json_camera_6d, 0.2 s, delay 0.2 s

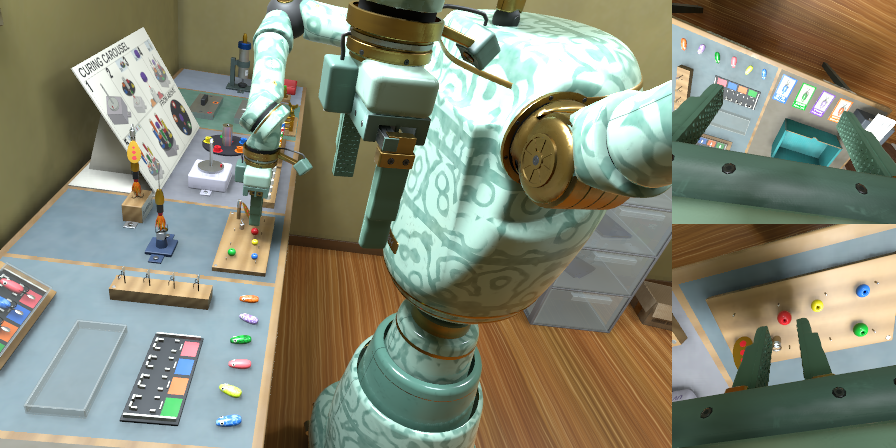R -163 -18 963, -17 83 53, 2 54 -84, 25. L 19 -26 418, -16 83 53, 18 55 -81, 110. Base. Camera 578, 16 -83 -53
{"right": {"position": [-0.163, -0.018, 0.963], "rotation": [0.986, 0.132, 0.104, 0.017, 0.535, -0.845], "gripper": 0.025}, "left": {"position": [0.019, -0.026, 0.418], "rotation": [0.970, 0.036, 0.239, 0.180, 0.552, -0.814], "gripper": 0.110}, "base": [0.000, 0.000, 0.000]}

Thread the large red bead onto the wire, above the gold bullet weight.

{"right": {"position": [-0.165, -0.006, 0.969], "rotation": [0.986, 0.127, 0.105, 0.021, 0.538, -0.843], "gripper": 0.025}, "left": {"position": [0.019, -0.026, 0.418], "rotation": [0.970, 0.036, 0.239, 0.180, 0.552, -0.814], "gripper": 0.110}, "base": [0.000, 0.000, 0.000]}
